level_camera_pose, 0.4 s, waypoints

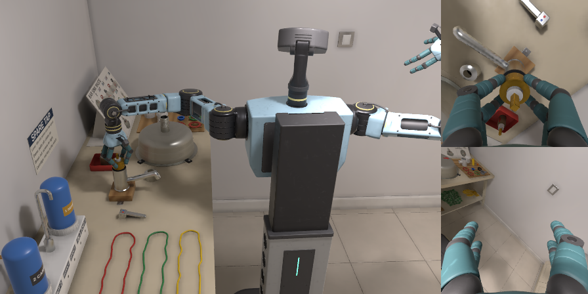R 731 456 1481, -34 53 77, 69 -42 59, 112, tips 19 -66 131, 19 66 131, -19 66 131, -19 -66 131. L -395 833 1363, 0 100 0, -75 0 -67, 27, tips 19 21 130, 19 -22 131, -19 -22 131, -19 22 131. Base. Camera 1808, 0 49 87, 100 0 0
R683614620466553577569458559112t500500500i500500500m500500500r500500500 L401708591500600500425500433027t500500500i500500500m500500500r500500500 B500500500

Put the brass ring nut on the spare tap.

L401708591500600500464500407044t500509501i500491500m500490500r500509500
